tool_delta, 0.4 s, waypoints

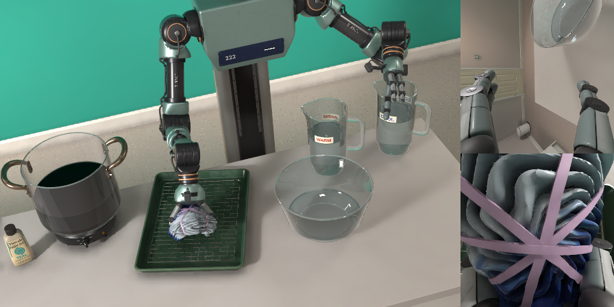R -266 1374 1366, -2 80 -60, -100 -7 -6, 67, tips 0 -45 145, 12 42 146, -12 38 145. L 345 1115 1552, -15 57 -81, -8 81 59, 126, tips 0 75 145, 12 -74 147, -12 -74 147. Camera 1414, -7 62 78, 99 11 0

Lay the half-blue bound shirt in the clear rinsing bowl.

R518501476501499501495t500498501i500492501m500496502 L500500502500500500500
